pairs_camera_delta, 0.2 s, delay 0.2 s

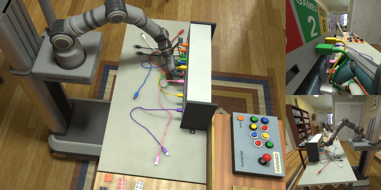R 192 -102 1433, 68 55 49, -30 82 -49, 3, tips 6 29 103, 14 51 105, 6 37 57. Base. Camera 1262, 0 -52 -86

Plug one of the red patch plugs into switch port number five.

position x=-24 y=+0 z=+2 rotation rx=-1.0 ry=-1.6 rz=-10.0 grip=+13 thumb thumb_x=+10 thumb_y=-12 thumb_z=+2 index index_x=-1 index_y=+6 index_z=+0 middle middle_x=+0 middle_y=-1 middle_z=+6 | base forward=+0 left=+0 turn_left=+0.0
